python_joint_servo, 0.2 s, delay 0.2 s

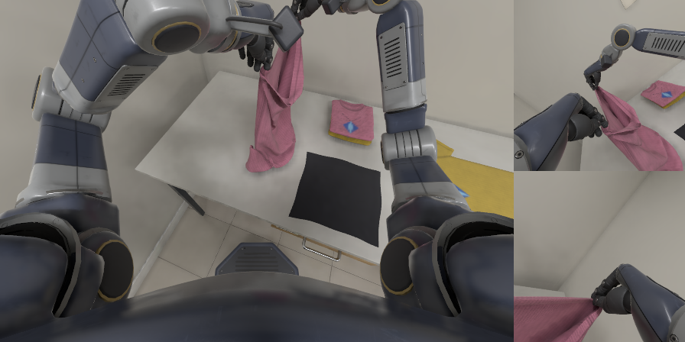R joints 25 76 -35 74 62 -60 -8, 688 -103 1216, 50 35 -79, 65 46 61, 0, tips 13 43 125, 21 49 125, 6 52 126, -12 47 122, -28 49 109. L joints 20 96 -50 112 55 -95 54, 458 -13 1216, 36 -17 -92, -83 39 -40, 0, tips 14 -61 119, 23 -50 126, 5 -41 122, -12 -47 122, -28 -49 109. Torso joints 566. Base. Head 0 60. Camera 101 -1 1410, 50 0 -87, 0 -100 0
right.servo_j([0.436, 1.320, -0.613, 1.292, 1.082, -1.046, -0.145])
right.gripper.move(0.000)
right.move_thumb(0.013, 0.043, 0.125)
right.move_index(0.021, 0.049, 0.125)
right.move_middle(0.006, 0.052, 0.126)
right.move_ring(-0.012, 0.047, 0.122)
right.move_little(-0.028, 0.049, 0.109)
left.servo_j([0.352, 1.667, -0.881, 1.947, 0.963, -1.658, 0.944])
left.gripper.move(0.000)
left.move_thumb(0.014, -0.061, 0.119)
left.move_index(0.023, -0.050, 0.126)
left.move_middle(0.005, -0.041, 0.122)
left.move_ring(-0.012, -0.047, 0.122)
left.move_little(-0.028, -0.049, 0.109)
torso.move(0.566)
base.move(0.000, 0.000, 0.000)
head.move(-0.002, 1.048)

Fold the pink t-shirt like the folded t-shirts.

right.servo_j([0.365, 1.275, -0.653, 1.242, 1.040, -0.987, -0.165])
right.move_thumb(0.020, 0.080, 0.105)
right.move_index(0.019, 0.030, 0.115)
right.move_middle(0.004, 0.040, 0.119)
right.move_little(-0.028, 0.050, 0.109)
left.servo_j([0.460, 1.549, -0.929, 2.023, 0.905, -1.626, 0.922])
left.move_thumb(0.019, -0.081, 0.107)
left.move_index(0.019, -0.031, 0.116)
left.move_middle(0.005, -0.037, 0.120)
head.move(0.000, 1.046)
